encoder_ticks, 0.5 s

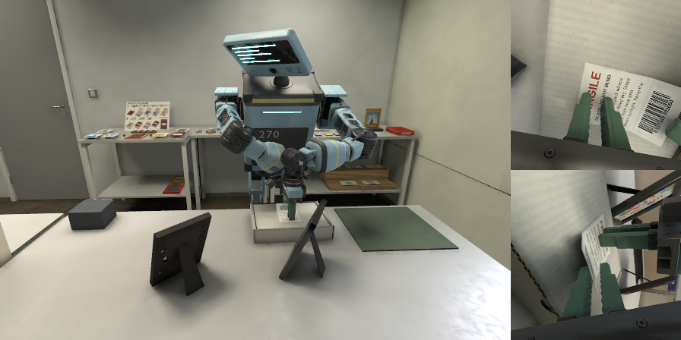R joints 108 -5 -128 116 24 -114 48, 417 -14 81, 89 -15 -43, 43 1 90, 12. L joints 99 9 -86 80 73 -88 -18, 508 -7 68, 0 0 -100, -100 -2 0, 13. Torso joints 412. Base. Camera 1368 -174 536, -95 4 -32, 5 100 0
3273,1989,589,3367,2325,747,2591,12,3170,2149,1065,2959,2876,1052,1847,13,412,0,0,2048

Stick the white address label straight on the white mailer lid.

3321,2031,513,3503,2219,791,2646,15,3169,2149,1064,2959,2875,1053,1848,13,412,0,0,2048
